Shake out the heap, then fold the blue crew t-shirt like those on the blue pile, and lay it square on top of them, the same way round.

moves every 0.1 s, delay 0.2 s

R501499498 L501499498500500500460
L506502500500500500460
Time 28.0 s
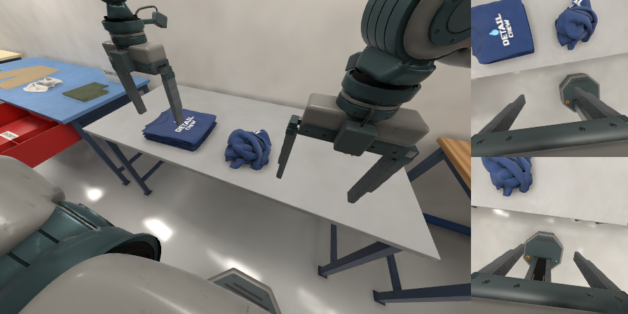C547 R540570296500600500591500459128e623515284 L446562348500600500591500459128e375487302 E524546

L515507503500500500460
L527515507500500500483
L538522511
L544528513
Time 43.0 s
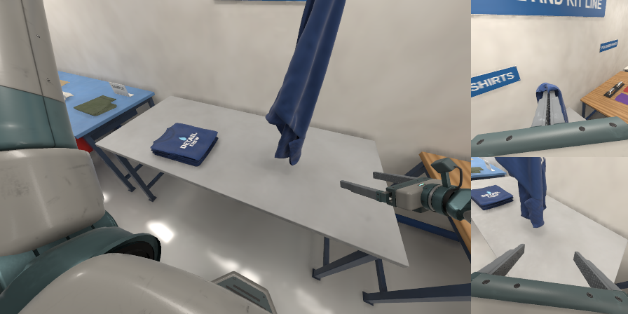C547 R607613331479564574596500527128e662567207 L555472389578526556558500419004e422480334 E524546

R499471500e500472502 L498471498e501473502
R499470499e500472502 L498470498e501473502
R499470499e500472502 L498470498e501473501
R499472499e500473502 L498471499e502474502
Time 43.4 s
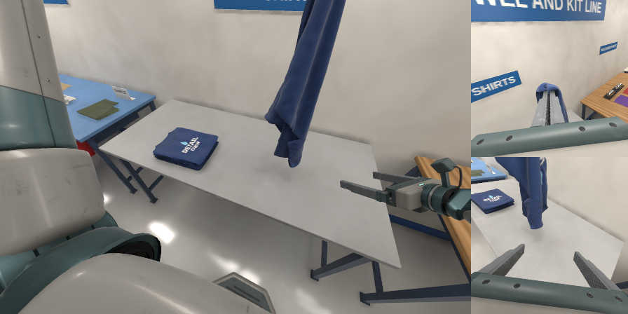C547 R607613331479564574596500527128e662567207 L554472389578526556558500419004e422480334 E524546

R499472499e500474502 L498472499e502474502
R499473499e500474502 L499472499e502474502
R499471499e500473502 L499471499e502473502
R498471499e500472502 L498471499e501473502
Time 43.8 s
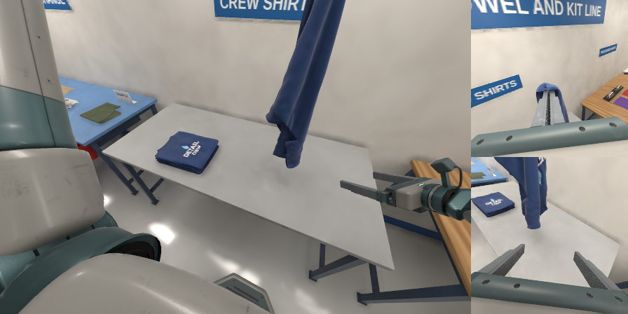C547 R607613331479564574596500527128e662567207 L554472389578526556558500419004e422480334 E524546

R498470499e500472502 L498470499e501473502
R498470499e500472502 L498470498e501473502
R498470500e500472502 L498470498e501473502
R499473500e500473502 L498472498e501473502
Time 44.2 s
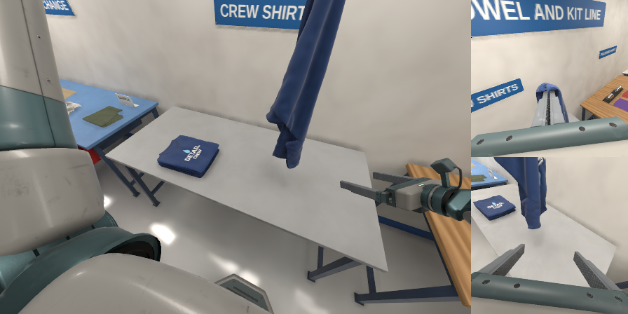C547 R607613331479564574596500527128e662567207 L554472389578526556558500419004e422480334 E524546

R499477499e500474502 L498477499e500475503
R499482499e500480502 L498482499e500480503
R498487499e500487502 L498488499e500488503
hold
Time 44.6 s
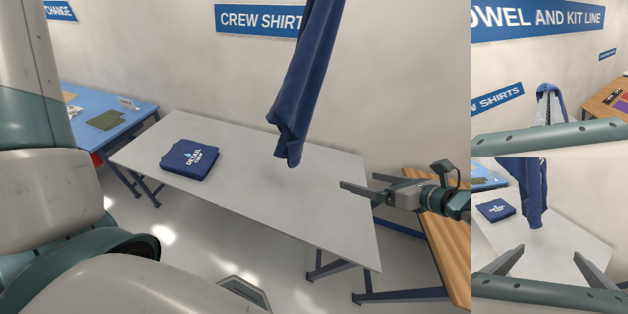C547 R607614331479564574596500527128e662568207 L554474389578526556558500419004e421481334 E524546

hold
hold
R499498499
E496497
E477482
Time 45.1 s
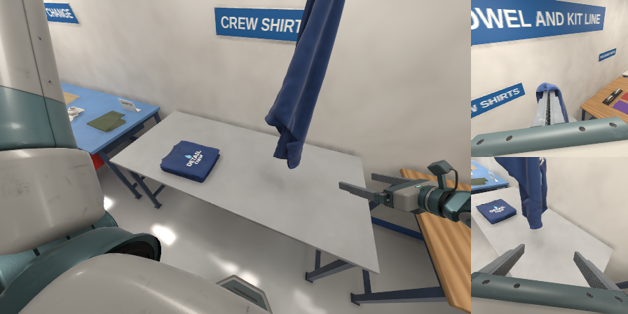C547 R607615331479564574596500527128e662568207 L554474389578526556558500419004e421481334 E524546

E450460
E427441
E423438
E442454
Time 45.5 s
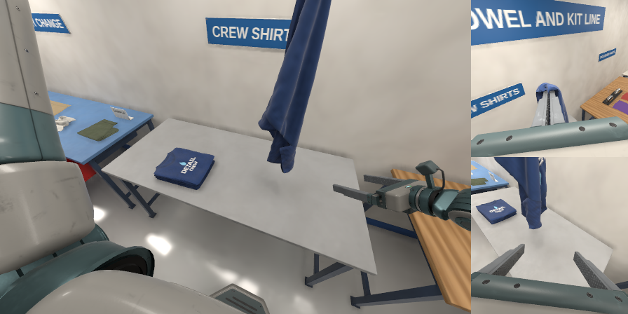C542 R595617341471564571593500537128e664570224 L537476393572526565567500426004e410483324 E518541

hold
hold
hold
hold
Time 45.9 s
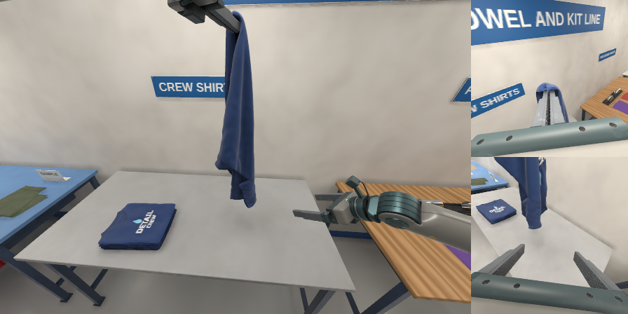C531 R566621358456564562582500558128e660574261 L497480396555526579582500443004e391487299 E505530

hold
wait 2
L499543499e489515507
L499588500e479532517
L499586499e479534518
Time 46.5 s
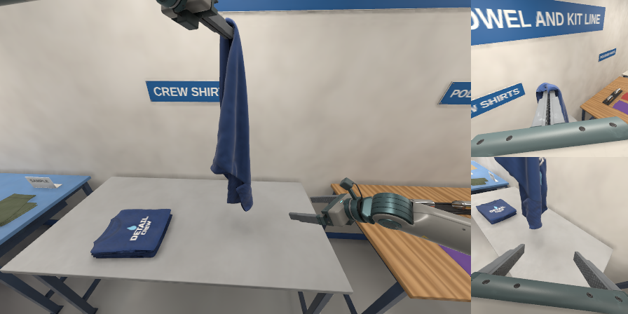C531 R565621359455564562581500559128e660574262 L496480396554526580583500444004e390487298 E504530

L497513499e495514511
L498439497e513487498
L500459495500501500500e509491498
L502531493e494516510
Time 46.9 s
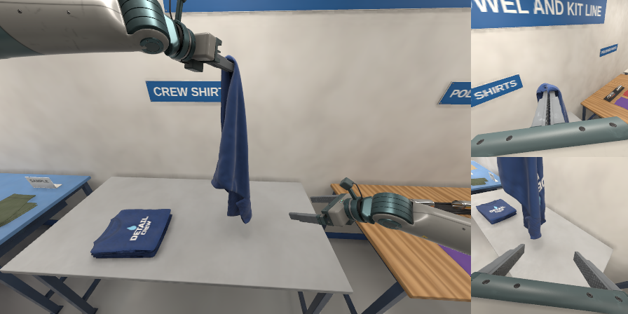C531 R565621359455565562581500559128e661574261 L496499396554526580583500444004e386493301 E504530

L501555496e488523512
L498500501e501500501
L496440501e516477490
L498470497e509486493
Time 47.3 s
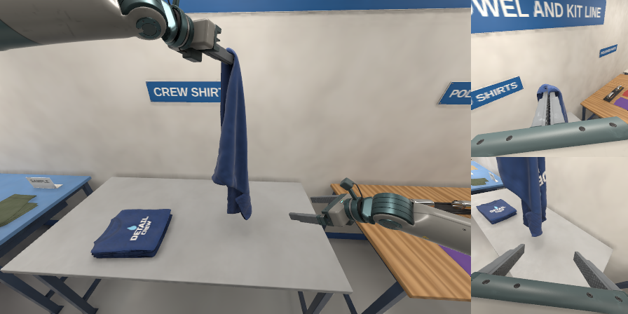C530 R565621359455564562581500559128e660574263 L496501396554525580583500444004e384496303 E504530

L501541493e492516509
L501552495
L499492499e503497500
L497426500e520472488
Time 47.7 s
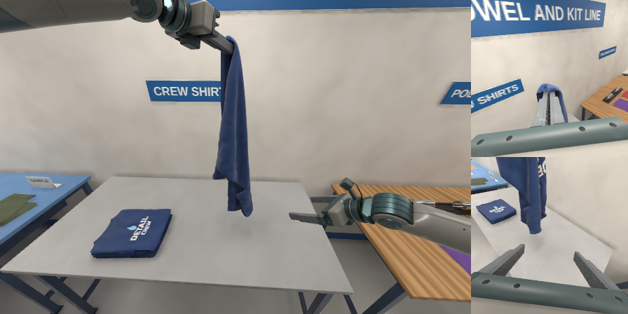C530 R565621359455564562581500559128e660574262 L496497396554526580583500444004e384495303 E504530

L499420496e522470487
L501447492e515483493
hold
hold
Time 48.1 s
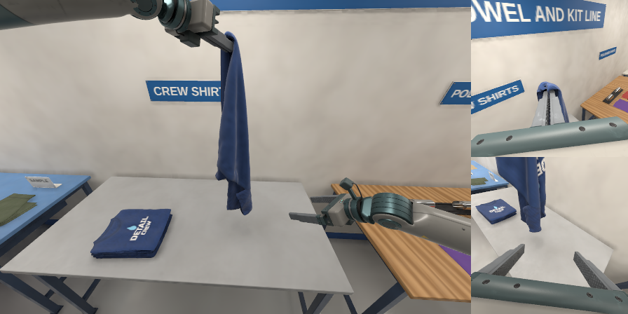C531 R565621359455564562581500559128e660574261 L496483396555526580583500443004e390488298 E504530

L497499501
hold
hold
hold
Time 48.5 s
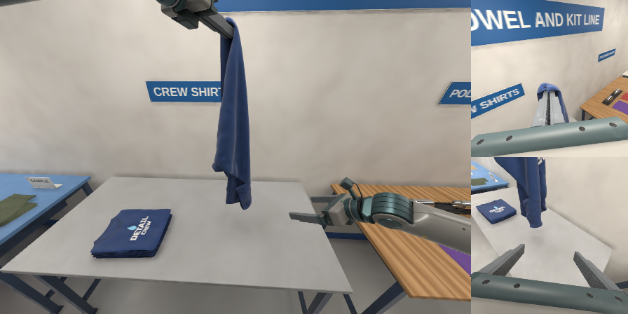C530 R565621359455564562581500559128e660574262 L496480396554526580583500444004e390487298 E504530

hold
hold
L500498497
hold
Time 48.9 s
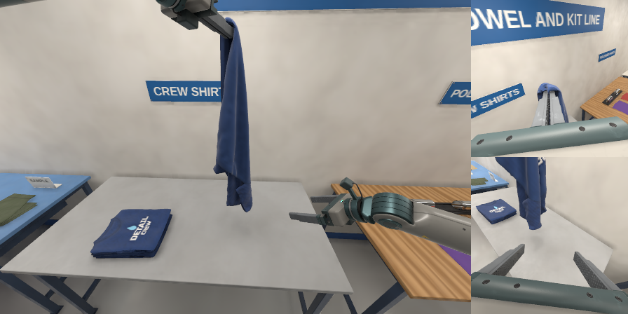C531 R565621359455564562581500559128e660574262 L496480396554526580583500444004e390487298 E504530

L499498498
hold
hold
hold
